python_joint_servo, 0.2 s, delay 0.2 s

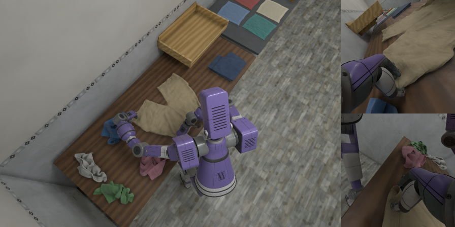R joints 84 17 -92 113 74 -58 -29, 255 113 17, 0 0 -100, -51 86 0, 38, tips 15 20 124, 21 73 126, 4 73 125, -12 74 122. L joints 58 53 -16 58 88 -77 -73, 511 446 16, 0 0 -100, -60 80 0, 34, tips 15 -22 124, 21 -71 125, 4 -71 125, -13 -72 122. Torso joints 422. Base. Camera -182 374 1583, 38 -14 -91, -30 -96 2
right.servo_j([1.468, 0.305, -1.601, 1.973, 1.295, -1.021, -0.515])
right.gripper.move(0.038)
right.move_thumb(0.015, 0.020, 0.124)
right.move_index(0.021, 0.073, 0.126)
right.move_middle(0.004, 0.073, 0.125)
right.move_ring(-0.012, 0.074, 0.122)
left.servo_j([1.004, 0.924, -0.279, 1.019, 1.544, -1.344, -1.281])
left.gripper.move(0.034)
left.move_thumb(0.015, -0.022, 0.124)
left.move_index(0.021, -0.071, 0.125)
left.move_middle(0.004, -0.071, 0.125)
left.move_ring(-0.013, -0.072, 0.122)
torso.move(0.422)
base.move(0.000, 0.000, 0.000)

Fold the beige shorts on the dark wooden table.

right.servo_j([1.467, 0.304, -1.602, 1.970, 1.293, -1.020, -0.515])
right.gripper.move(0.030)
right.move_thumb(0.015, 0.024, 0.124)
right.move_index(0.021, 0.068, 0.126)
right.move_middle(0.004, 0.068, 0.125)
right.move_ring(-0.012, 0.069, 0.122)
left.servo_j([1.006, 0.923, -0.280, 1.017, 1.543, -1.344, -1.282])
left.gripper.move(0.027)
left.move_thumb(0.015, -0.026, 0.124)
left.move_index(0.021, -0.067, 0.125)
left.move_middle(0.004, -0.066, 0.125)
left.move_ring(-0.013, -0.067, 0.122)
